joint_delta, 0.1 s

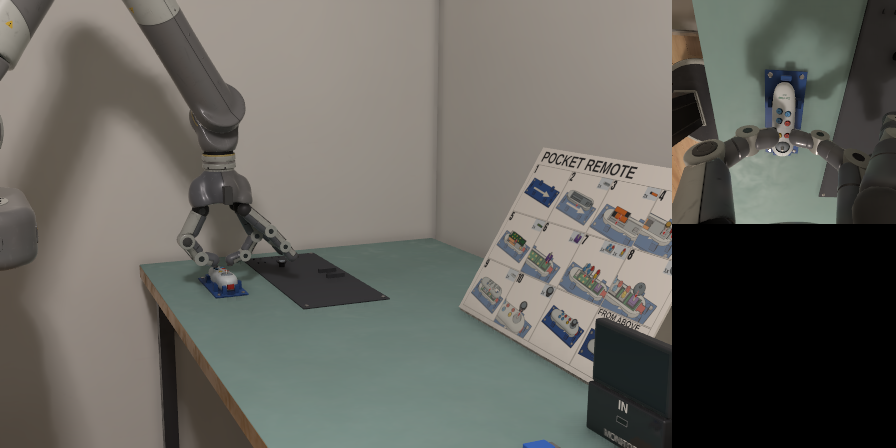R joints -31 30 -11 118 1 37 5, 498 173 45, 0 1 -100, 100 -4 0, 11, tips 0 -18 158, 30 124 158, 0 16 160, -30 124 157. Torso joints 713. Camera 79 -1279 404, 40 90 -19, 91 -41 -1

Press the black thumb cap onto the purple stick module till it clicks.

R500500500500500501500501t500500500i500500500m500500500r500500500
